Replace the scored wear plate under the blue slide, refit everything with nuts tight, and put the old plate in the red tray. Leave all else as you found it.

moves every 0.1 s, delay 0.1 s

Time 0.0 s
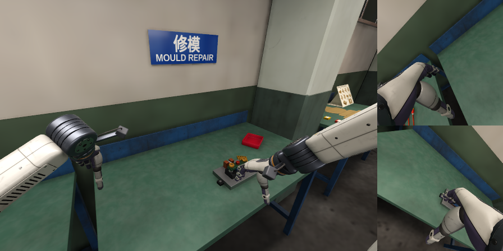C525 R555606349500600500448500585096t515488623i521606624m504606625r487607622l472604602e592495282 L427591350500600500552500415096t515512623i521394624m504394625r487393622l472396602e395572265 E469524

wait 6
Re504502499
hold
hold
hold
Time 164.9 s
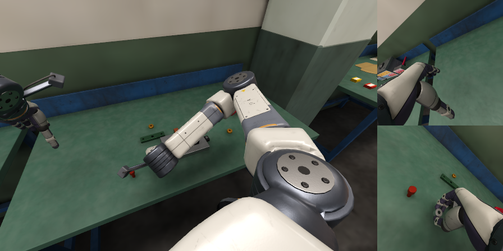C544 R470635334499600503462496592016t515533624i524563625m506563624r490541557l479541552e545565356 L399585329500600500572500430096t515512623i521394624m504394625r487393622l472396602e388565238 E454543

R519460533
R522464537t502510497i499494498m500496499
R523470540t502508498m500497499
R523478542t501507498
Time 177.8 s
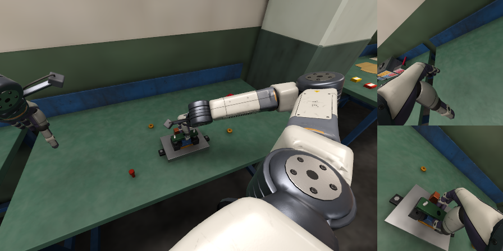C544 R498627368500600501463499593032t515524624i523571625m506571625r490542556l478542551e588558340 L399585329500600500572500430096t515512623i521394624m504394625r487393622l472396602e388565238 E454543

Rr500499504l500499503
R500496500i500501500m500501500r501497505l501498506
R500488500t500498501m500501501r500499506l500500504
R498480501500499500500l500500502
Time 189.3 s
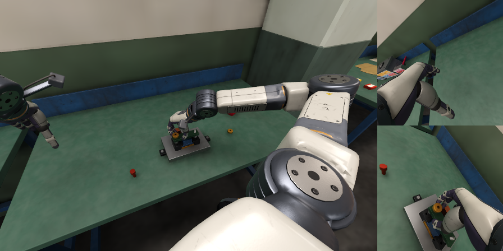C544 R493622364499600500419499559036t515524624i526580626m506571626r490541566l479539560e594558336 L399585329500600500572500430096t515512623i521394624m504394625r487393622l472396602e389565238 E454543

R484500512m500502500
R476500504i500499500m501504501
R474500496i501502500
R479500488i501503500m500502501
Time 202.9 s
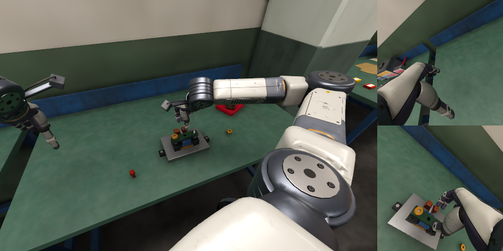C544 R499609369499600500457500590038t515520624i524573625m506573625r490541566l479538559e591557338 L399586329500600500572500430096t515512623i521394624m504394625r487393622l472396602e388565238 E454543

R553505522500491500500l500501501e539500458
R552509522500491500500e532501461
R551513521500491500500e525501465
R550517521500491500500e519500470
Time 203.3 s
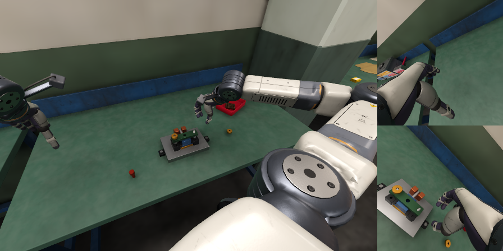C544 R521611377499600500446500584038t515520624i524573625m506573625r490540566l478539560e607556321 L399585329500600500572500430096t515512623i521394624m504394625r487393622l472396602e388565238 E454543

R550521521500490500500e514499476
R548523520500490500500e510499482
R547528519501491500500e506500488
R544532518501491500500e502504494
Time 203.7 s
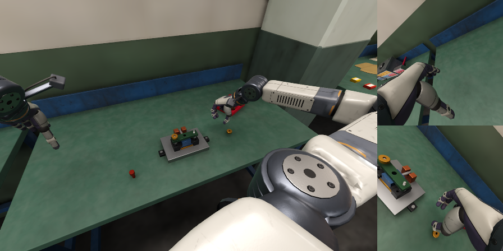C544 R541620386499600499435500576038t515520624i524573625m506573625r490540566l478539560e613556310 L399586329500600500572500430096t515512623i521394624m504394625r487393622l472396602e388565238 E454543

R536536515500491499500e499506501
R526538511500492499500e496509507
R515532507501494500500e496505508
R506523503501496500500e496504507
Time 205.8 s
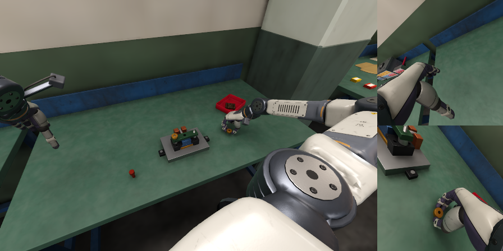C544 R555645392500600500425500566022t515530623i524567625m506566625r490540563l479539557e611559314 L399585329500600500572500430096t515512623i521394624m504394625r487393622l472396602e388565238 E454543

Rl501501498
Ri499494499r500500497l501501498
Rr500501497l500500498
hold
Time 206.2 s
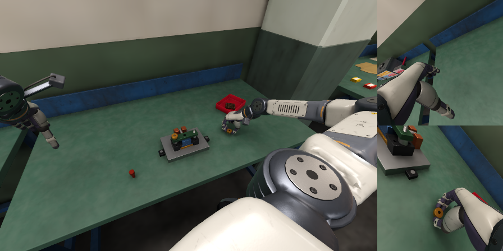C544 R555645392500600500425500566022t515530623i523567625m506565624r490540560l479540554e611559314 L399585329500600500572500430096t515512623i521394624m504394625r487393622l472396602e388565238 E454543

Rr500501498l500500498
R500499500
Rr499501498l500501498
hold
hold
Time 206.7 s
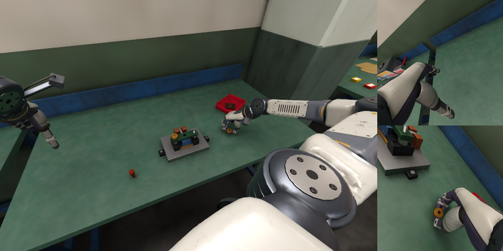C544 R555644392500600500425500566022t515530623i523567625m506565624r490541557l479541552e611559314 L399585329500600500572500430096t515512623i521394624m504394625r487393622l472396602e388565238 E454543

R500492500500499500500
R498483499500498500500
R490472496500495500500
R480463492500491500500
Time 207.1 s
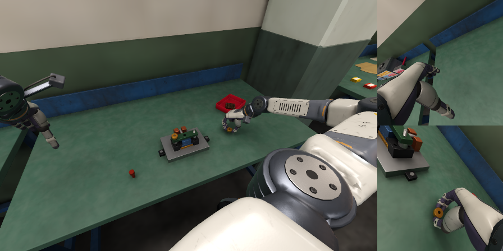C544 R555641391500600500424500565022t515530623i523567625m506565624r490542556l478541551e612559313 L399585329500600500572500430096t515512623i521394624m504394625r487393622l472396602e388565238 E454543

R471461488500489500500e502500496
R463463484500488500500e499500502
R459468483500488500500e496501507
R456472482500487500500
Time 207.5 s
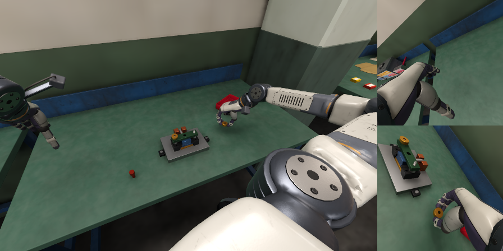C544 R544627387500600500416500554022t515530623i523567625m506565624r490542556l478541551e612559312 L399586329500600500572500430096t515512623i521394624m504394625r487393622l472396602e388565238 E454543

R454475482499487500500
R453478481499488500500
R451484480500488500500
R453491481500489500500
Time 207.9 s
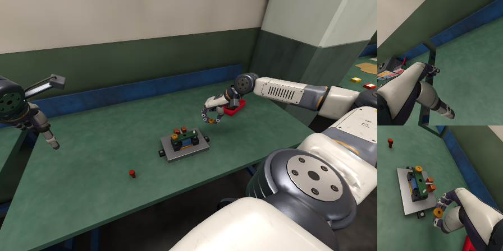C544 R528617380500600500408500539022t515530623i523567625m506565624r490542556l478541551e609558318 L399586329500600500572500430096t515512623i521394624m504394625r487393622l472396602e388565238 E454543

R462502484500490500500
R474512489500492501500
R487517494499495501500
R496515498
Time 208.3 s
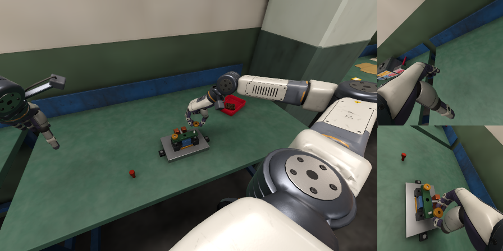C544 R510616373501600500403501524022t515530623i523567625m506565624r490542556l478541551e603557327 L399586329500600500572500430096t515512623i521394624m504394625r487393622l472396602e388565238 E454543

R500509500
hold
hold
hold
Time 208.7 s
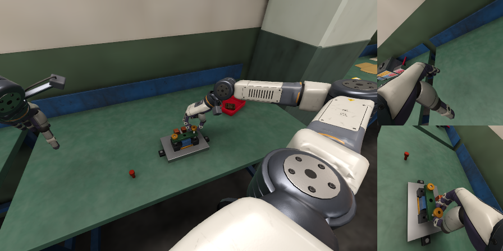C544 R508620372500600499402500522022t515530623i523567625m506565624r490542556l478541551e601557328 L399586329500600500572500430096t515512623i521394624m504394625r487393622l472396602e388565238 E454543

R500500500501500500500
R501501499501499500500
R501502499
R501503499
R500504500
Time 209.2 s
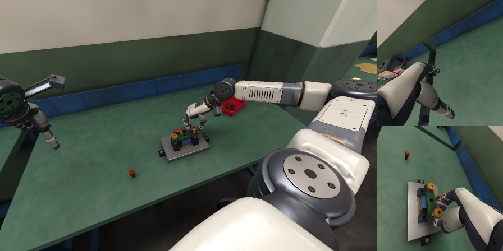C544 R509621372500600500402500521022t515530623i523567625m506565624r490542556l478541551e601557328 L399586329500600500572500430096t515512623i521394624m504394625r487393622l472396602e388565238 E454543

R500505500
R500505500
R500504500
R500503500
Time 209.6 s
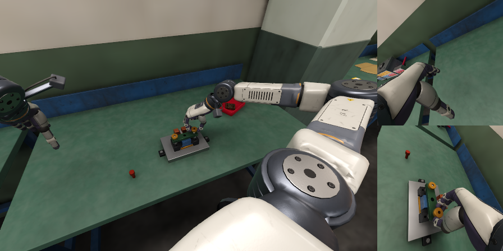C544 R509622372500600500402500521022t515530623i523567625m506565624r490542556l478541551e601557328 L399586329500600500572500430096t515512623i521394624m504394625r487393622l472396602e388565238 E454543

hold
hold
hold
hold
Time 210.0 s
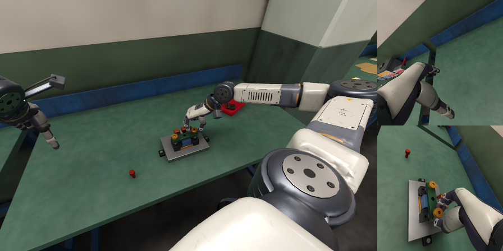C544 R509623372500600500402500521022t515530623i523567625m506565625r490542556l478541551e601557328 L399586329500600500572500430096t515512623i521394624m504394625r487393622l472396602e388565238 E454543

hold
R500499499500510500500t501513496i499492498m500493498r500501500
R499500500500520500500t502522492i499488496m500489496
R499500500500527500500t503524491i499487496m500488495
R499500500500529500500t502518494i499491497m499491496e501502497
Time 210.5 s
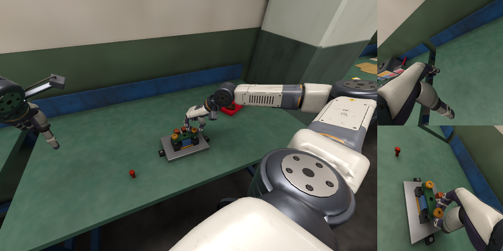C544 R509624372500600500408500539021t515530623i524565625m506565625r490543556l478541551e602557327 L399586329500600500572500430096t515512623i521394624m504394625r487393622l472396602e388565238 E454543

R499500500500521500500t501506498i499498499m500497499
Rt500499500i499502500m500502500
Rt501498500i499504500m500503500
hold
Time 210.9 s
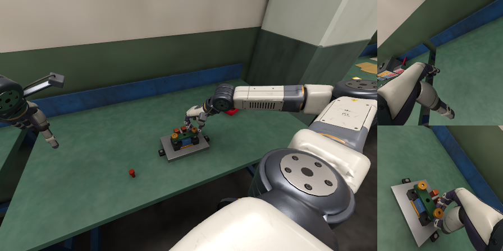C544 R508623372500600500419500559024t514528623i523567625m506566625r490543556l478541551e602557327 L399585329500600500572500430096t515512623i521394624m504394625r487393622l472396602e388565238 E454543

hold
R498500500i500500501
R492499501
R485498500
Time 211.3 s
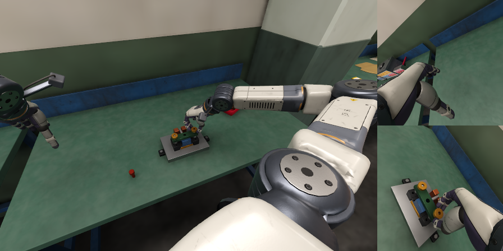C544 R508623372500600500419500559027t514526624i523569625m506568624r490543556l478541551e602557327 L399585329500600500572500430096t515512623i521394624m504394625r487393622l472396602e388565238 E454543

R483498493
R487499485t502507499
R500500484t501509498
R514500488t500502500m500501501r500499502l500499501
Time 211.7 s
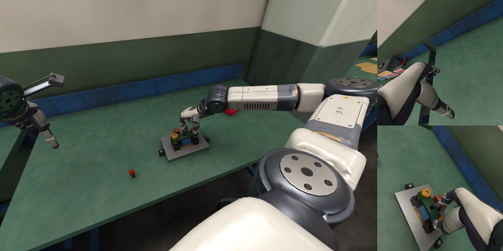C544 R503622368500600500419500559027t515527623i523569626m506568624r490543556l478541551e600557330 L399585329500600500572500430096t515512623i521394624m504394625r487393622l472396602e388565238 E454543

R523500496t500498501i501501500m500502501r500500504l500498505
R525500504t500496502r500499504l500499504
R523501513t500497501e511502486 Le500500499
R521502521500501499500m498490498r500500502l501500502
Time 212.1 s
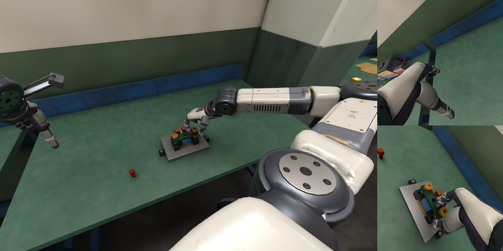C544 R510622368500600500419499558035t515525624i524569626m508582628r490542560l478540555e605556324 L399585329500600500572500430096t515512623i521394624m504394625r487393622l472396602e388565238 E454543

R514503523m498483497r500500502
R508503523i497491499m499485496
R496503518i497487498m500496499r500500502l500500502
R484501513i498490498m500502500r500499501
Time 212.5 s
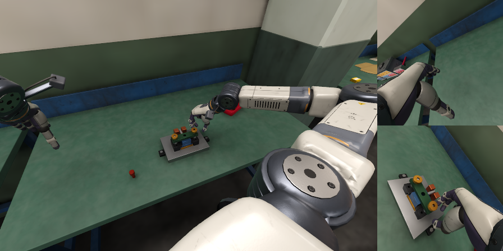C544 R513623376500600500419500559029t515525624i524571626m506566624r490542562l479539556e605557323 L399586329500600500572500430096t515512623i521394624m504394625r487393622l472396602e388566238 E454543

R476500505i500499500m500504501r500500502
R475499496i500502501l500500501
R479500488r500500502l501500501
R483500481t505503500i500502500
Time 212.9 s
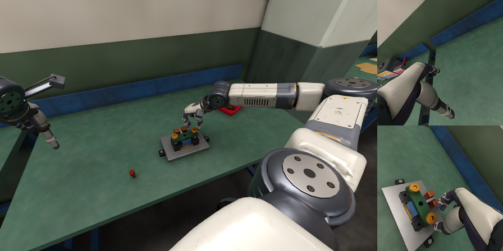C544 R506623378501600500419501559032t511521625i523568625m506569625r490541564l478539558e600557330 L399586329500600500572500430096t515512623i521394624m504394625r487393622l472396602e388566238 E454543

R489499476t510505500r500499501
R494498473t518508501l500500501
R504498479t517513499
R515501487t505506499
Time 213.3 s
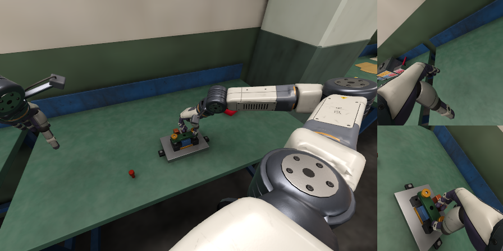C544 R503623369500600501419500559032t516523625i523570625m506569625r490541565l479539559e599557331 L399586329500600500572500430096t515512623i521394624m504394625r487393622l472396602e388566238 E454543

R523501497t498500500
R526501505t495498500r500500501
R523501513t496498501m500498500e511501487
R521502519m499490498e506502491
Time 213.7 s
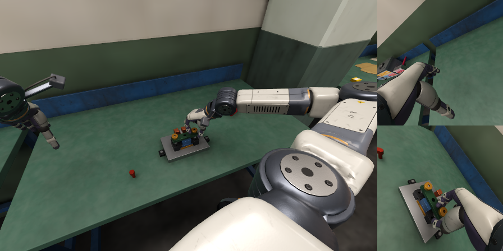C544 R510623368500600501419499558036t516525624i523570625m508582627r490541566l479539560e605556324 L399586329500600500572500430096t515512623i521394624m504394625r487393622l472396602e388566238 E454543

R514502523m498484497
R508503524i498491499m499485496
R496502519i498487499m500495499
R484500512i499492499m500501501
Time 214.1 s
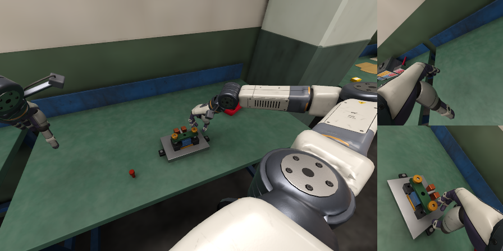C544 R514623376500600500419500559030t515524625i524571626m506566624r490541566l479539560e604557323 L399585329500600500572500430096t515512623i521394624m504394625r487393622l472396602e388565238 E454543

R476499503i500499500m500504502
R475500496i500502500m500503501
R479500488
R483500481t505504499
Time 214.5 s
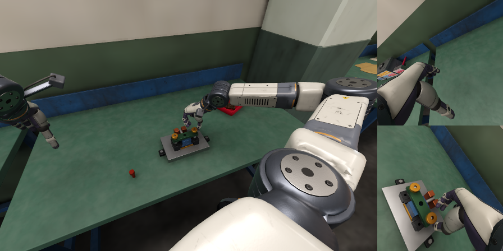C544 R506623377501600500419501559036t508518625i524569625m506569626r490541566l479539560e600557330 L399585329500600500572500430096t515512623i521394624m504394625r487393622l472396602e388565238 E454543

R488500476t511507499
R493499474t517511500
R504499480t515516499
R516501488t504506500
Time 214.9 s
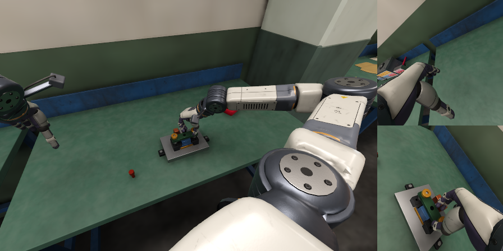C544 R502623369501600501419500559032t516523624i524569625m506570626r490541566l479539560e599557331 L399585329500600500572500430096t515512623i521394624m504394625r487393622l472396602e388565238 E454543

R524501497t498500500
R526500504t496497501
R523500513e511501486 Le500500499
R520502520m498490497e506503492
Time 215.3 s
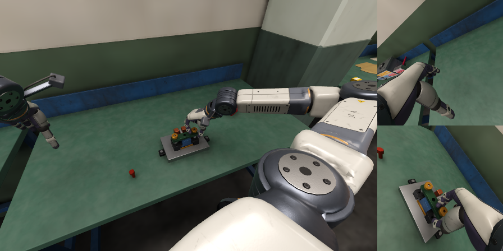C544 R510622367500600501419499558036t516525624i524569625m508582628r490541566l479539560e605556324 L399585329500600500572500430096t515512623i521394624m504394625r487393622l472396602e388565238 E454543

R514502523m498483496
R508503524i497491499m499485496
R496502519i497487499m500495499
R484500512i499492499m500502501
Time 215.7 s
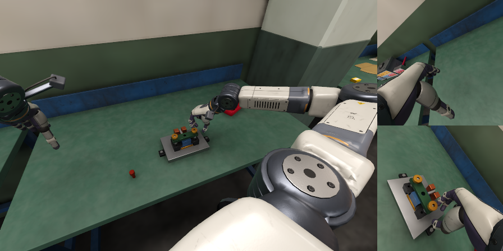C544 R514623375500600500419500559032t515524625i524574626m506567624r490541566l479539560e605557324 L399586329500600500572500430096t515512623i521394624m504394625r487393622l472396602e388566238 E454543

R476499503i500499500
R475500496i501502500m500503501
R479500488
R483500481
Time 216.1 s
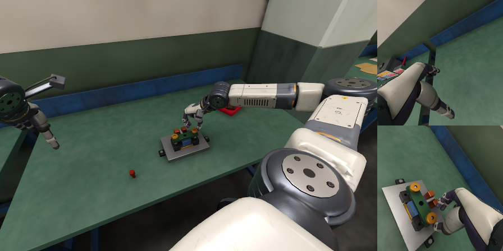C544 R506624377501600500419501559036t508518625i524568625m506569625r490541566l479539560e600557330 L399586329500600500572500430096t515512623i521394624m504394625r487393622l472396602e388566238 E454543

R488500476t511508500i500501500
R493499475t517512500
R504499480t514516499
R516501488t503505499
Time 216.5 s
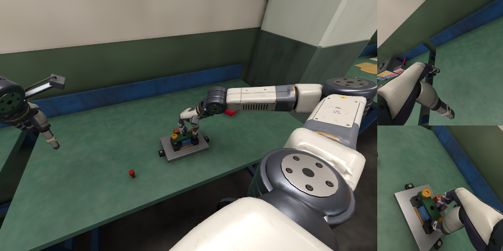C544 R502623370500600501419500559033t515521625i524570625m506569625r490541566l479539560e599557331 L399586329500600500572500430096t515512623i521394624m504394625r487393622l472396602e388566238 E454543

R525501497t498499500
R526500504t496497500
R522500512
R520502520m498489497e506501493
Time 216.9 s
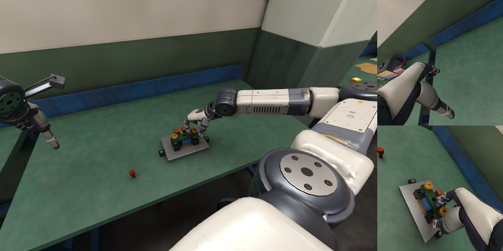C544 R510623367500600501419499558036t516525624i524570625m508582628r490541566l479539560e605556324 L399586329500600500572500430096t515512623i521394624m504394625r487393622l472396602e388566238 E454543

R514503523m498483496e500502501
R508502524i497492499m499484496e494502507
R496502519i497487499m500495499e489501513
R484500513i498491499m500502501e486501517
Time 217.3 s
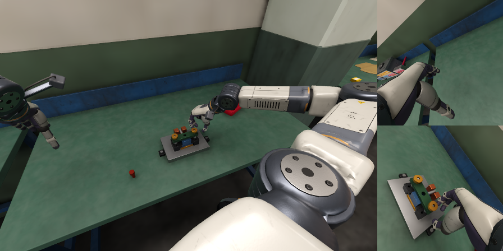C544 R513623376500600500419500559030t516524624i524572625m506566624r490541566l479539560e604556324 L399585329500600500572500430096t515512623i521394624m504394625r487393622l472396602e388566238 E454543

R476500504i500499500e485501517
R475500496m500504501
R479500487i501503500
R483499481t504504500
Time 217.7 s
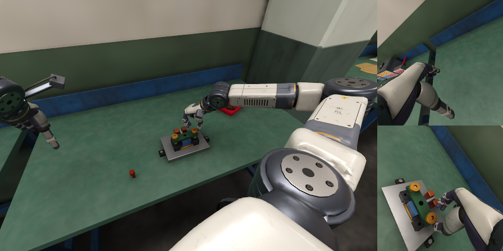C544 R506624377501600500419501559036t508518624i523568625m506569625r490541566l479539560e599557330 L399586329500600500572500430096t515512623i521394624m504394625r487393622l472396602e388566238 E454543

R488500476t511507501
R493499474t517511501
R503499479t516516500
R515500488t504506499
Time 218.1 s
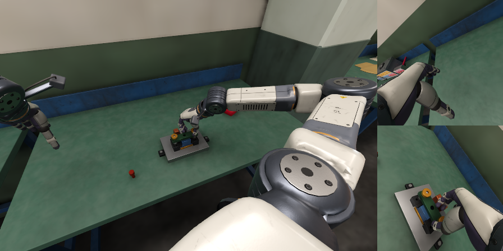C544 R503624369501600500419500559032t516523625i524570625m506570625r490541566l479539560e599557331 L399586329500600500572500430096t515512623i521394624m504394625r487393622l472396602e388566238 E454543

R522501501t498500500
R520501511t496497500
R508501515t496497500
R499502515t498498500m499493499
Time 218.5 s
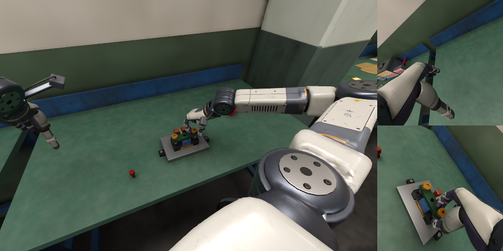C544 R508623368500600501419499559032t517526624i524570625m507576626r490541566l479539560e603556325 L399585329500600500572500430096t515512623i521394624m504394625r487393622l472396602e388566238 E454543

R496501509m500493498
R498500503m500497499
Rm501500500
Rm500501501
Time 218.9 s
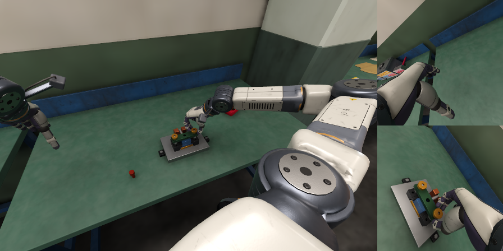C544 R508624372500600500419500559031t515524624i524570625m506569625r490541566l479539560e602556327 L399586329500600500572500430096t515512623i521394624m504394625r487393622l472396602e388566238 E454543

R499500500
hold
hold
hold
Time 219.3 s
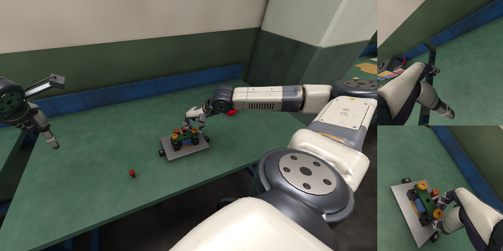C544 R508624372500600500419500559031t515524624i524570625m506570626r490541566l479539560e602556327 L399586329500600500572500430096t515512623i521394624m504394625r487393622l472396602e388566238 E454543

R500500500
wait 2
R492500501
R486500500
R485500493
